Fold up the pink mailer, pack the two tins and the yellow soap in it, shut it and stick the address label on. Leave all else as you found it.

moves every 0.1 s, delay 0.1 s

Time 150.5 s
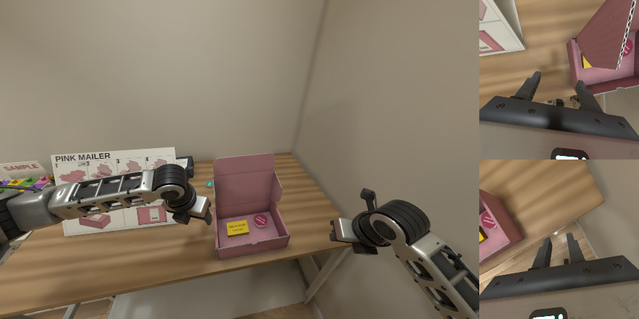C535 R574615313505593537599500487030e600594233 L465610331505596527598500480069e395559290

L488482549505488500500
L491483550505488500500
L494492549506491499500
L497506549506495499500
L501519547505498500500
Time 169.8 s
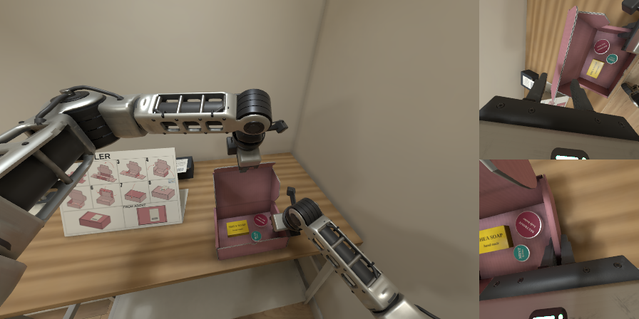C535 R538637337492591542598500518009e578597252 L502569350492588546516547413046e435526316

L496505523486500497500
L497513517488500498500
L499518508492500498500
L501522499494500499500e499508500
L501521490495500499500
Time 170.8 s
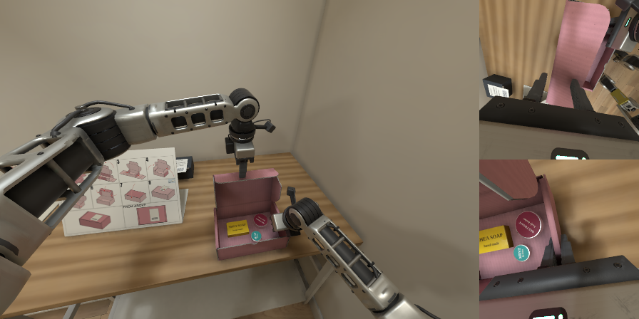C535 R538637337492591542598500518009e578597252 L502585349498599513518513402046e436536317

L502521486492500499500
L502522486487500498500
L502526485483500497500
L502533487481500498500
L501525495488500498500
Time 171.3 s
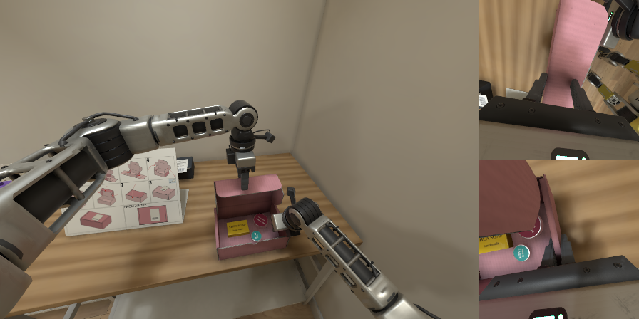C535 R538637337492591542598500518009e578598252 L503594342501600493518493402046e437543317

L501505498496500499500
hold
hold
R500500500500500500515
hold
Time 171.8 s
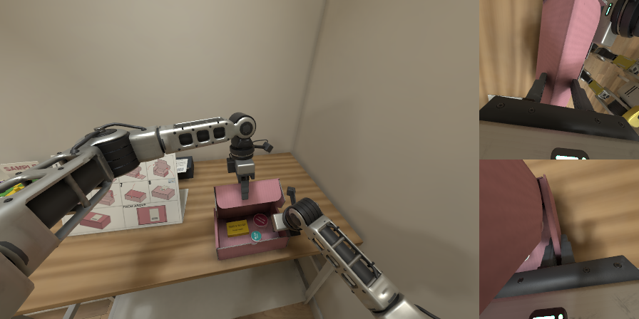C535 R538637337492591542598500518009e578597252 L504597340502599485518485403047e437544317

hold
hold
R500497499
R501480491
R506463484
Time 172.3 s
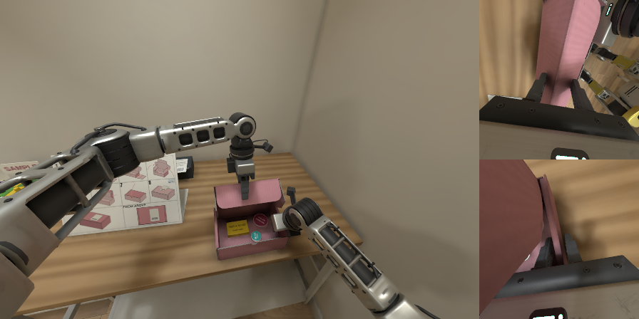C535 R538635336492591542598500518024e579597251 L504597340503599485518485403047e437544317

R517462483498500502500
R529470485497500505500 L500501500502500500500
R539477489496500507500 L501505494508500502500
R544481490495500508500 L502509488514500503500
R544481488494500508500 L502511485517500503500e492497499
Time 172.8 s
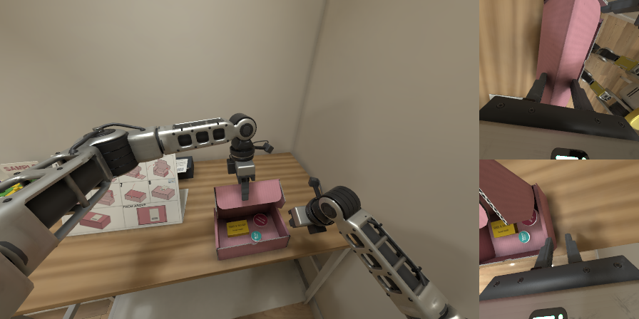C535 R553618328485591538598509518024e592594247 L504598338501600493518493402046e436544316

R540482486493499506500 L502512485518500503500e497496500
R525489491 L502513485518500503500
L502514486517500503500
L501515487517500504500
L501516488517500504500
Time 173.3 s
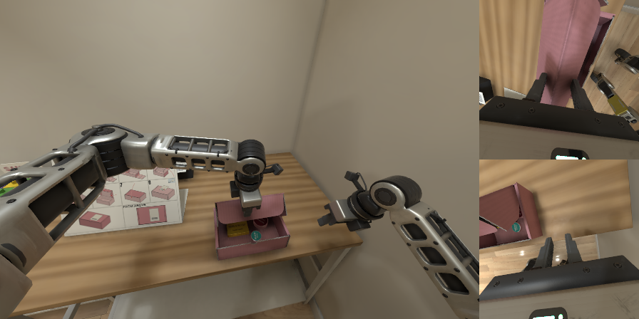C535 R566611323478592531597517518024e599590244 L506604330495596527518527405047e437544317

L501517490517500503500
L501518491517500503500
L501518492517500504500
L501518493517500504500
L501519494517500503500
